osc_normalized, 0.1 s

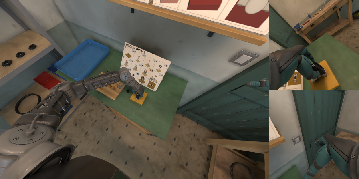R 539 -258 542, 49 29 -82, 50 -87 0, 96, tips 15 -12 123, 21 106 124, 4 106 125, -13 107 122. L 465 148 118, 2 -2 -100, -4 100 -2, 21, tips 14 -21 124, 15 -73 126, 6 -43 74, -10 -40 66. Base. Head 31 64. Camera 213 32 776, 38 22 -90, 51 -86 0

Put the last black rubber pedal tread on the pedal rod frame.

[0.000, 0.000, 0.000, 0.000, 0.000, 0.000, -1.00, 0.000, 0.000, 0.000, 0.000, 0.000, 0.000, 0.000, 0.000, 0.000, 0.000, 0.000, 0.000, 0.003, 0.012, 0.093, 0.000, 0.000, 0.014, 0.56, 0.000, 0.000, 0.000, 0.000, 0.000, 0.000, 0.000, 0.000, 0.000, 0.000, 0.000, 0.000, 0.000, 0.000, 0.000, 0.000, 0.000]
